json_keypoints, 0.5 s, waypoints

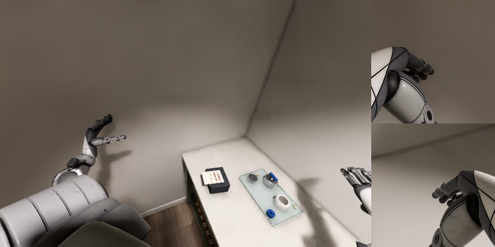R 663 -306 303, 84 -16 -52, 51 59 63, 104, tips 9 -10 133, 25 112 135, 7 113 135, -11 113 131. L 286 557 422, 99 -15 6, -11 -93 -36, 104, tips 9 10 133, 25 -112 135, 6 -113 135, -11 -113 131. Base. Camera 123 52 752, 65 48 -58, 59 -80 0
{"right": {"points": [562.2, -286.6, 365.6, 631.1, -342.7, 263.9, 693.9, -269.4, 341.4], "thumb": [8.8, -10.0, 133.1], "index": [24.9, 112.3, 134.9], "middle": [6.5, 112.7, 135.3], "ring": [-11.4, 113.1, 131.3]}, "left": {"points": [167.6, 574.4, 414.1, 279.0, 499.6, 399.5, 293.1, 614.1, 443.9], "thumb": [8.8, 9.9, 133.1], "index": [24.9, -112.5, 134.8], "middle": [6.5, -112.5, 135.3], "ring": [-11.4, -113.1, 131.3]}, "base": [0.0, 0.0, 0.000]}

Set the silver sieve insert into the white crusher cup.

{"right": {"points": [569.6, -340.8, 339.4, 587.3, -313.4, 208.3, 688.7, -321.1, 278.8], "ring": [-11.4, 113.0, 131.4]}, "left": {"points": [167.5, 574.4, 414.2, 278.9, 499.6, 399.7, 293.0, 614.2, 444.1]}, "base": [-0.1, 0.0, 0.000]}
